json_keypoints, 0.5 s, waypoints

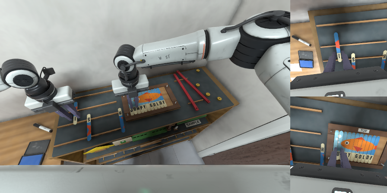R 416 54 38, 0 0 -100, 26 -96 0, 14. L 360 325 32, 0 0 -100, 33 -94 0, 24. Base. Head 0 54. Camera 143 0 488, 58 0 -81, 0 -100 0
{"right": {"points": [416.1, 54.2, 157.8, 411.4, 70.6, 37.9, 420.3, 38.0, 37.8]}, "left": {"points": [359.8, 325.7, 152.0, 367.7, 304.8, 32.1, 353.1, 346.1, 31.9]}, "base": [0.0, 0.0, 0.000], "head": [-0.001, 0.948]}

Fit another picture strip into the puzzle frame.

{"right": {"points": [416.0, 54.3, 157.8, 409.2, 77.8, 37.8, 422.5, 30.8, 37.8]}, "left": {"points": [360.7, 325.4, 151.9, 363.8, 315.7, 31.9, 357.2, 334.6, 31.9]}, "base": [0.0, 0.0, -0.001], "head": [-0.003, 0.946]}
